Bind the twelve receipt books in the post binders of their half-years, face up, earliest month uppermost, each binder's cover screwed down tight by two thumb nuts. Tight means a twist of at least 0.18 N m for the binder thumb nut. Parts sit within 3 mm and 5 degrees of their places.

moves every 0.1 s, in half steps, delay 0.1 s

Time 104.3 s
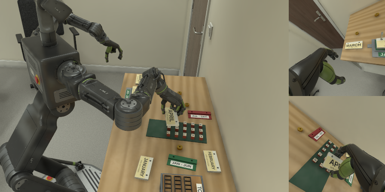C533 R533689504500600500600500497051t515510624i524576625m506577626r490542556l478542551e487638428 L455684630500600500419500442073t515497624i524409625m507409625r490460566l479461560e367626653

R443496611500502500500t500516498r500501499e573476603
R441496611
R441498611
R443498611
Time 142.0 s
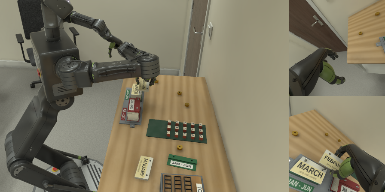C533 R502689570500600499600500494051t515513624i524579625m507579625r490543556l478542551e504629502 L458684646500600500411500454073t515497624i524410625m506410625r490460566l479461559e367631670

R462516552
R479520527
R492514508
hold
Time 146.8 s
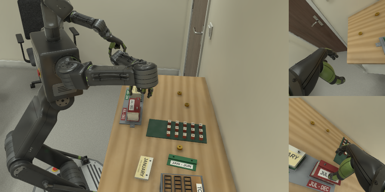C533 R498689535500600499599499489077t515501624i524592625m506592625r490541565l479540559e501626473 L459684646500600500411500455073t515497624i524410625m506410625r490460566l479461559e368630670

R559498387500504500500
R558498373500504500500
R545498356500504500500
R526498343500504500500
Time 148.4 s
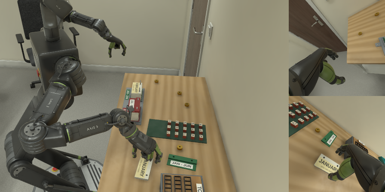C533 R504706443500600500598500480077t515501624i524593625m506592625r490541565l479540559e410657418 L458684645501600500411501454073t515497624i524410625m506410625r490460566l479461559e368630670

R500522502
R500506502
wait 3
R500498502
R500498504
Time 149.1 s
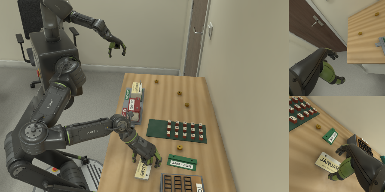C533 R504711443500600500598500480077t515501624i524593625m506592625r490541565l479540559e410658418 L458684645501600500411501454073t515497624i524410625m506410625r490460566l479461559e368630670

hold
hold
hold
R498508504t500503500i500499500m500499500
R498518508t500508501i500496501m500497500r500500499
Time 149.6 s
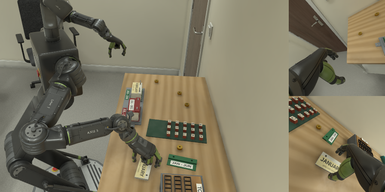C533 R504711443500600500598500480077t515501624i524593625m506592625r490541565l479540559e410658418 L458684645501600500411501454073t515497624i524410625m506410625r490460566l479461559e368630670

R496524506t500503500i500498500m500499500r500500501
R498524504t500507500i500496500m500496500r500500499l500500499
R498522502t499500500i500501500m500499500r500500501l500499500
R500518502t500507500i500497500m500495500r500500499l500500499
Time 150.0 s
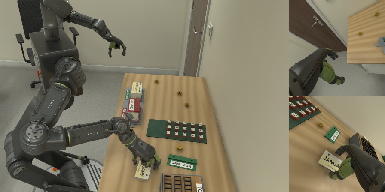C533 R504715444500600500598500480068t515506625i524589626m506590625r490541566l479540559e410659418 L458684645501600500411501455073t515497624i524410625m506410625r490460566l479461559e368630670

R500510500t500497500i500499500m500499500r500500501l500500501e502494498
Rm500501500
hold
hold
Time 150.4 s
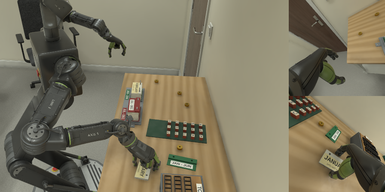C533 R504717444501600500598499480066t515507625i524588626m506588625r490540566l478539559e411658418 L458684645501600500411501454073t515497624i524410625m506410625r490460566l479461559e368630670

Rt500504500i500495500m500494501
R498504500t500511500i500489500m500488501
Ri500489500m500488500
R498506500t500502500i500499500m500499500
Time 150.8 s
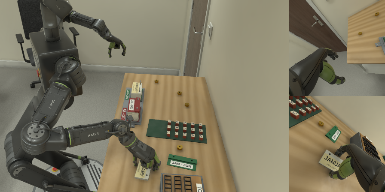C533 R504717444501600500598499480059t515510625i524583626m506585626r490541566l478539560e411658418 L458684645501600500411501454073t515497624i524410625m506410625r490460566l479461559e368630670

Rt501507499i499499499m500500499r500500498l501500499
R498502500t501512499i499496499m500498499r500500497l501500497
R498490500t501513498i499493499m500495499
R500470500t501515498i500491499m500492499r500500497l501500497
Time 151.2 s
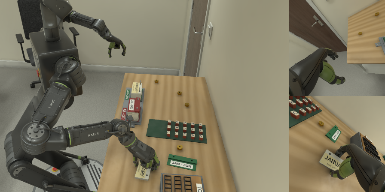C533 R504717444500600500598500480053t515513624i524581625m506581625r490541564l479539558e411658418 L458684645501600500411501454073t515497624i524410625m506410625r490460566l479461559e368630670

R502438504i500490499r500500497
R501412512l500500498e502484496
R498402532r500500497l500500498e514488495
R497408552e530490493
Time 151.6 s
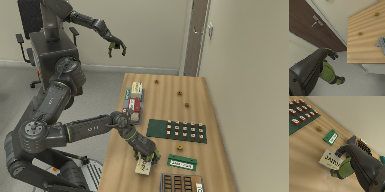C533 R504706445500600500598500480051t515514624i524580625m507580625r490540561l479539555e411655417 L459684645501600500411501454073t515497624i524410625m506410625r490460566l479461559e368630670

R502428574500498500500r500501497l500501498
R509450594502496500500
R525474605500496502500
R539492610500496502500r500501498l500501498
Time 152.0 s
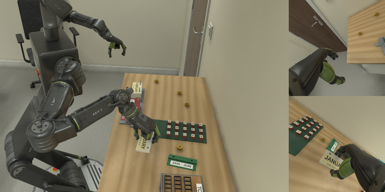C533 R504690460501600500598499481051t515514624i524580625m507580625r490541558l479540553e422652415 L458684645501600500411501454073t515497624i524410625m506410625r490460566l479461559e368630670

R540500624500496502500
R531500637500496502500
R511498648500496500500r499501499
R494498654500496500500
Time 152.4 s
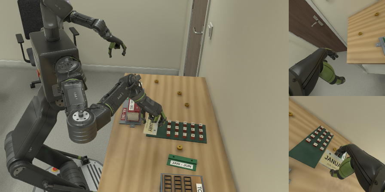C533 R512689486499600500599500484051t515514624i524580625m507580625r490542556l478541551e455643420 L459684645500600500411501454073t515497624i524410625m506410625r490460566l479461559e368630670

R473498651502496500500e652446625
R459498644502496500500e631450640
R444496627500496500500e605460645
R437498613500496500500e583476644
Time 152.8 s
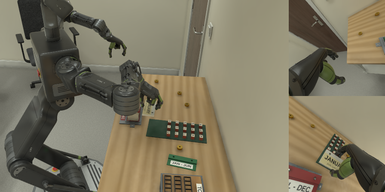C533 R508689517500600500599500487051t515514624i524580625m507580625r490542556l478541551e488632445 L459684645500600500411500454073t515497624i524410625m506410625r490460566l479461559e368630670

R445498607502496500500e561482641
R459498608502494500500e543484640
R473498613e529490637
R484498619500496500500e517496633
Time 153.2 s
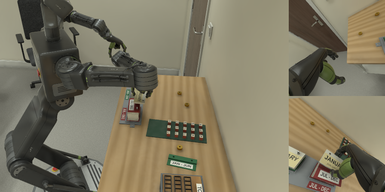C533 R497689541500600500599500490051t515514624i524580625m507580625r490542556l478541551e502627476 L459684645500600500411500454073t515497624i524410625m506410625r490460566l479461559e368630670

R488500621500496502500e504500626
R490500619502496500500e496502614
R489506609502496500500e489510603
R491510595502496500500e484512589
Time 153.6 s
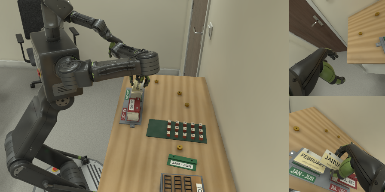C533 R495689567500600499600500492051t515514624i524580625m507580625r490542556l478541551e504627503 L459684646500600500411500454073t515497624i524410625m506410625r490460566l479461559e368630670

R493518562
R498520532502498498500
R500512510
hold
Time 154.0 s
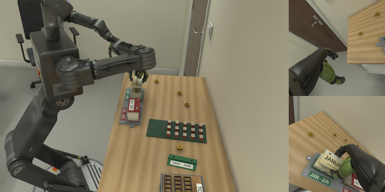C533 R493693583500600499600500494051t515514624i524580625m507580625r490542556l478541551e501630517 L459684646500600500411500454073t515497624i524410625m506410625r490460566l479461559e368630670

hold
hold
R498498498
hold
R498498496
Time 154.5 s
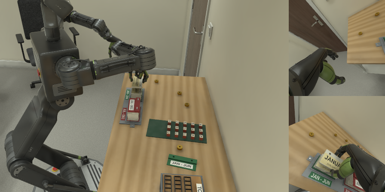C533 R493694583500600500600500494051t515514624i524580625m507580625r490542556l478541551e501630518 L459684646501600500411500455073t515497624i524410625m506410625r490460566l479461559e368630670

R498498494
hold
hold
hold
R498504498498500500500
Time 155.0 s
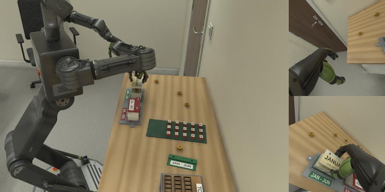C533 R493694583500600500600500494051t515514624i524580625m507580625r490542556l478541551e501630517 L459684646500600500411500454073t515497624i524410625m506410625r490460566l479461559e368630670

R496508498496500500500
R496514498496500500500
R498514498
R500508498
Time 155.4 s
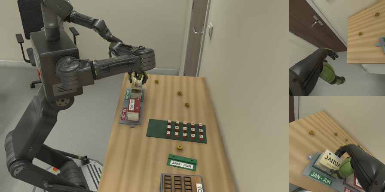C533 R493696583500600498600500494051t515514624i524580625m507580625r490542556l478541551e501631519 L459684646500600500411500454073t515497624i524410625m506410625r490460566l479461559e368630670

hold
hold
R500512496
R500526498
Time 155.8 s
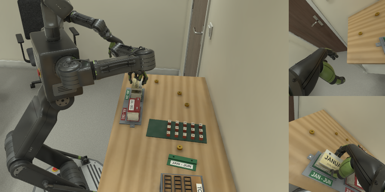C533 R493697583500600498600500494051t515514624i524580625m507580625r490542556l478541551e501632519 L459684646500600500411500454073t515497624i524410625m506410625r490460566l479461559e368630670

R498528498
R498520498t502515498i499491499r500501500
R498510496
hold
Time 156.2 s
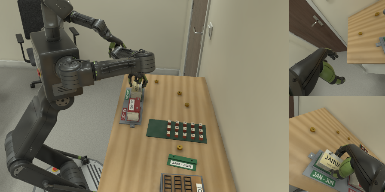C533 R493702583500600498600500494051t515513624i524579625m507580625r490543556l478541551e501635520 L459684646500600500411500455073t515497624i524410625m506410625r490460566l479461559e368630670

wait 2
Rt501508500i499496500m500497500
Rt500501500i500500501m500500501
R500500496t500498500i500502500m500502500
R500496496t500496500i500504500m500504500
R500484496500498500500t500490500i500510500m500510500r500499502l500499501
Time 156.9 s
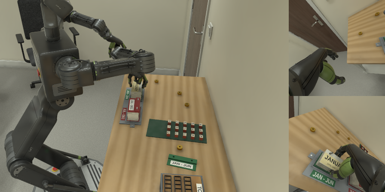C533 R493703583500600498600500494055t515511624i524581625m507581625r490543556l478541551e501635520 L459684646500600500411500454073t515497624i524410625m506410625r490460566l479461559e368630670

R502466492i500509500m500509500r500500504l501497503
R511446469500492500500t500495500i500505500m500505500r500499505l501498505e508460462
R523436443500484500500r500497505e514448423
R536448414502474500500r500497504
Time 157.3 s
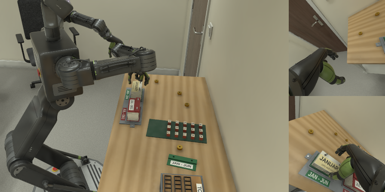C533 R495694579501600498600499499072t515503624i524590625m507590625r490542561l479539555e502631516 L459684646501600500411500455073t515497624i524410625m506410625r490460566l479461559e368630670

R543470392502468502500r500498503l500500502
R548486382500464502500r500500502
R550494381500464500500r500500502l500500502e477504321
R548498382500464500500e455512320
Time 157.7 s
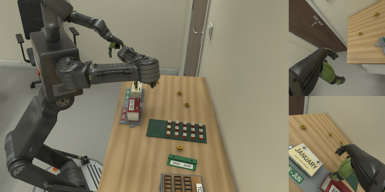C533 R504689557500600498597500523072t515503624i524590626m507590626r490540564l478539557e504626485 L459684645501600500411501455073t515497624i524410625m506410625r490460566l479461559e368630670

R548498382500464500500r500501502l501500502e433524325
R550498379502464500500e410530334
R550498379502464500500
R550498379500464500500
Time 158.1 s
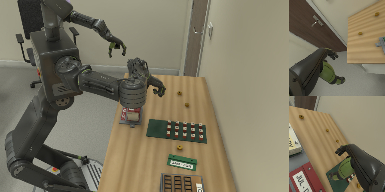C533 R515689532500600499588500548072t515503624i524590626m507590626r490540566l479539559e490630448 L459684645500600500411500454073t515497624i524410625m506410625r490460566l479461559e368630670

R552496381500464498500
R554498379500464498500
R552498379500464498500
R550498381500464498500
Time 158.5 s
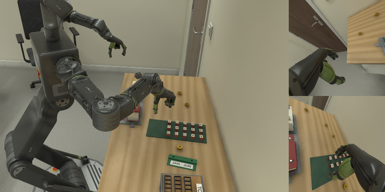C533 R526689506500600500572500569072t515503624i524590626m507590626r490541567l479539559e469638427 L459684645500600500411501454073t515497624i524410625m506410625r490460566l479461559e368630670

R550498381498464500500
R548498382498464500500
R548500384498462500500
R547506388500464500500
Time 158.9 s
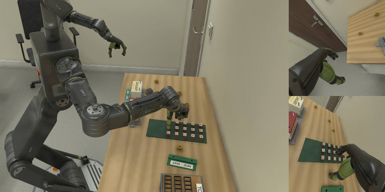C533 R536689481500600500552500586072t515503624i524590626m507590626r490541567l479539559e461641423 L459684645500600500411500454073t515497624i524410625m506410625r490460566l479461559e368630670

R543518394500466500500
R536540410498472498500
R529556433498478498500
R516568457496486500500
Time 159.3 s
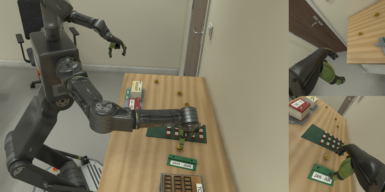C533 R545695460500600501531499595072t515503624i524590626m507590626r490541567l479539559e467640426 L459684645500600500411500455073t515497624i524410625m506410625r490460566l479461559e368630670

R507570476498492498500e529500517
R502558490e519500511
R498542496e512502507
R496522500498500500500e506504504
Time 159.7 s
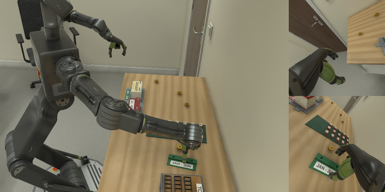C533 R547709456500600501526499597072t515503624i524590626m507590626r490541567l479539559e473640430 L459684645500600500411500454073t515497624i524410625m506410625r490460566l479461559e368629670

Re502502500
hold
R498496500
hold
Rt500498500i498503500m499495499
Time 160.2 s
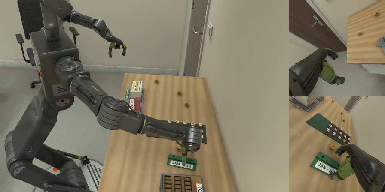C533 R547711455500600500526500597072t515503624i524590626m507590626r490541567l479539559e474640431 L459684645500600500411500454073t515497624i524410625m506410625r490460566l479461559e368630670

Rt500494500i496508500m498477491
Rt500489499i493512499m499458469
Rt500487499i493512498m500462455
hold
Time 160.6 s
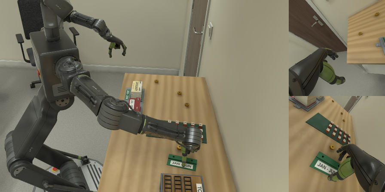C533 R547711455500600500526500597068t515495624i518601625m505555605r490541567l479539559e474640431 L459684645500600500411500454073t515497624i524410625m506410625r490460566l479461559e368630670

hold
Rm501498493
Rm501500495
Rt500510502i500494502
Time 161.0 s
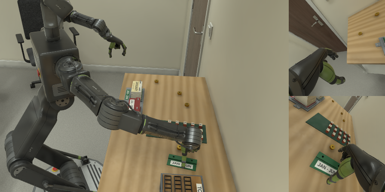C533 R547711455500600500526500597072t515488623i515606624m506543577r490541567l479539559e474640431 L459684645500600500411500454073t515497624i524410625m506410625r490460566l479461559e368630670

R498498502t500516501i500488502
R496502504498500500500t500515499i500488501
R494506504t500510494i500489497
R494510506496498500500t501510488i500490490
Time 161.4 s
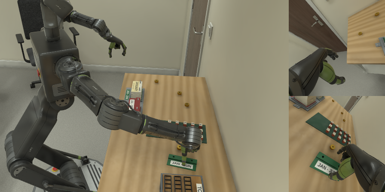C533 R547712456499600499526501597049t515504624i515593626m507544574r490541567l479539559e474640431 L459684645500600500411500454073t515497624i524410625m506410625r490460566l479461559e368630670

R494514506494498500500t501510485i501487483
R492516508494498500500t501510488i501489486
R492516506494500500500t501511493i501490492
R494514506496500500500t499501499i499501501r500500499
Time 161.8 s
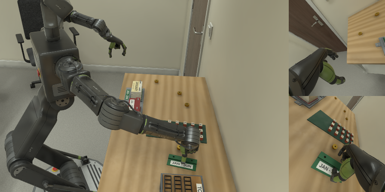C533 R546716457499600495525505597029t516517608i516577609m507544574r490541567l479539559e475640431 L459684645500600500411500454073t515497624i524410625m506410625r490460566l479461559e368630670

R494512504t500505498i500496498m500500498r500500498l500500499
R496512502498498500500t500499499i501498498m499500500r500500499l500501500
R496510500t500503498i501493497m500500499r500500499l500500499
R498510500t500505499i501493498m500500497r500500497l500500498
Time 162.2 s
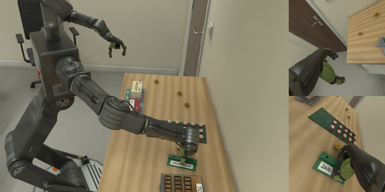C533 R545719458499600493524507597023t516521606i517573607m506544573r490540565l479539559e475641432 L459684645500600500411500454073t515497624i524410625m506410625r490460566l479461559e368630670

R498510500t501502500i500499501m500500501r500500501l500500501
R498508502i500499501m500500501r500500501l500500501
R496506502i499502502m500500503r500500502
R496504500i500502501m500500501
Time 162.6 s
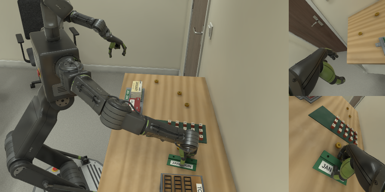C533 R546721458499600494524507597018t517523606i517568607m506544573r490540565l478539559e476641432 L459684645500600500411500454073t515497624i524410625m506410625r490460566l479461559e368630670

hold
Rt500500501i500503502
Ri499504502
hold
Rt500504501i500497502
Ri500496501
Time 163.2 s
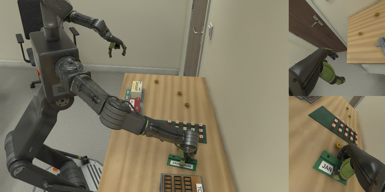C533 R545721458499600494524506597018t517524606i517569607m506544574r490540566l478539559e476642432 L459684645500600500411501454073t515497624i524410625m506410625r490460566l479461559e368630670

R498504500t500505500
Ri501495500
Rt501503500i501495500
Rt500497500
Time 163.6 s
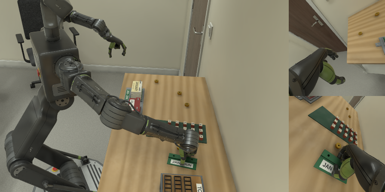C533 R546721458499600494524506597011t517528606i518565607m506544574r490540566l478539559e476642433 L459684645500600500411500454073t515497624i524410625m506410625r490460566l479461559e368630670

Rt500500499i500499499
Rt500504498i500497498m500500497r500500497l501500498
R496504496t501508498i501495498
Rm500500497r500500497l501501497
R496500498i501493498m500500497r500500497
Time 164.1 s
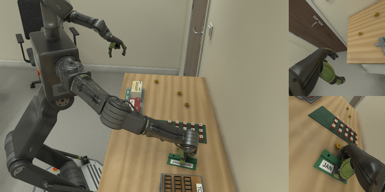C533 R546721458499600494524506597010t517529605i518564607m506544572r490540563l479539557e476642433 L459684645500600500411500454073t515497624i524410625m506410625r490460566l479461559e368630670

R496486498t500506498i501492498m500500497l501500498
R498466498m500500497r500500497l500500498
R498430504500502500500
R495404512500504500500t500507497i501492496m500500497r500501497l500500498
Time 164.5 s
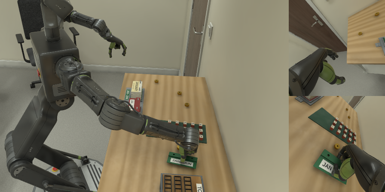C533 R545717458498600493524507597010t518529606i518564608m506544568r490540560l479540554e475641432 L459684645500600500411500455073t515497624i524410625m506410625r490460566l479461559e368630670

R485396531500508500500
R478404551500516500500m500500497r500501498l500501498
R468426578500524500500
R459452602502532500500m500501498r499501498
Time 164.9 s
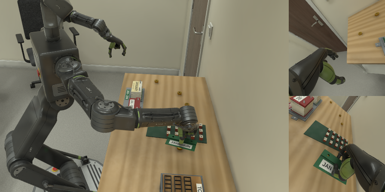C533 R542697465498600493533507594010t518529606i518564608m506544565r490541558l479540552e468639427 L459684645500600500411500454073t515497624i524410625m506410625r490460566l479461559e368630670

R454476616502536500500
R450492623502538502500m500501499r500501499l500501499
R448498627502540502500
R448496627502540500500
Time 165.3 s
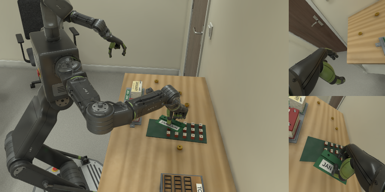C533 R533693490496600494556507582010t518529606i518564608m506545563r490542556l478541551e465640424 L459684645500600500411500454073t515497624i524410625m506410625r490460566l479461559e368630670

R448498623502540500500
R448498623502540502500e566478547 Le500500498
R448498623502540502500
R450496621500540500500
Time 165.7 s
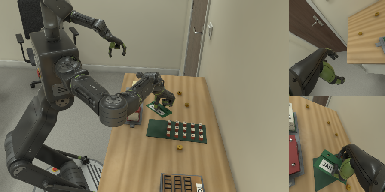C533 R522693516495600495578507563010t518529606i518564608m506545563r490542556l478542551e475637431 L459684645500600500411501454073t515497624i524410625m506410625r490460566l479461559e368630670

R448500623500540500500
R450500623502540500500
R450498623502540500500e582476652
R450498621500540500500e564474671
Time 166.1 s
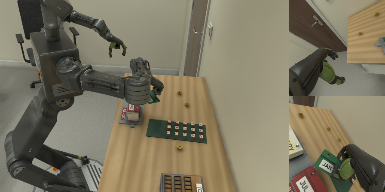C533 R512693542495600497592506538010t518529606i518564608m506545563r490542556l478542551e494631454 L459684645500600500411500454073t515497624i524410625m506410625r490460566l479461559e368630670

R450498621500540500500
R450500619500540500500
R451504610502536500500
R457512596500532500500e491508641
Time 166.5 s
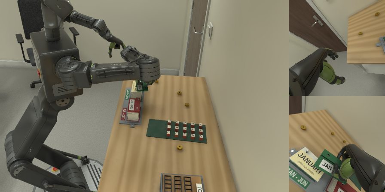C533 R502693568494600499599506510010t518529606i518564608m506545563r490542556l478542551e504628491 L459684646500600500411500455073t515497624i524410625m506410625r490460566l479461559e368630670

R471518565500522500500
R484520535502512500500
R494514510
hold
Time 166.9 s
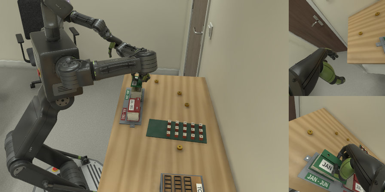C533 R497697581494600500600506495010t518529606i518564608m506545563r490542556l478542551e502631512 L459684646501600500411500454073t515497624i524410625m506410625r490460566l479461559e368629670

hold
hold
R498504500500496500500
R498510498500494500500
